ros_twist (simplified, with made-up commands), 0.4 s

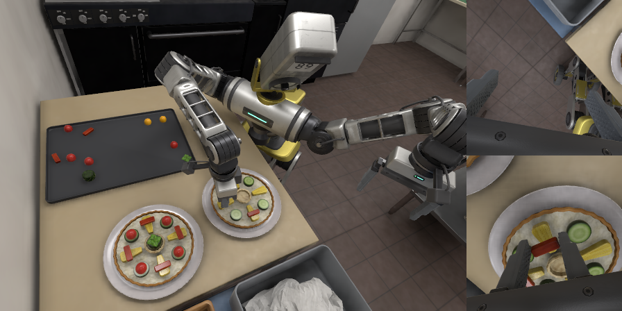R 415 70 64, -8 7 -99, -69 -72 1, 36. L 292 413 235, 0 0 -100, 0 -100 0, 110. Base. Camera 772 232 675, -61 -27 -74, -54 83 14

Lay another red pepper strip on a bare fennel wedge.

right_twist: {linear: {x: 0.002, y: 0.000, z: -0.034}, angular: {x: 0.02, y: 0.00, z: -0.02}}
right_gripper: {position: 0.035}
left_twist: {linear: {x: 0.000, y: 0.000, z: 0.000}, angular: {x: 0.00, y: 0.00, z: 0.00}}
left_gripper: {position: 0.110}
cmd_vel: {linear: {x: 0.000, y: 0.000}, angular: {z: 0.000}}
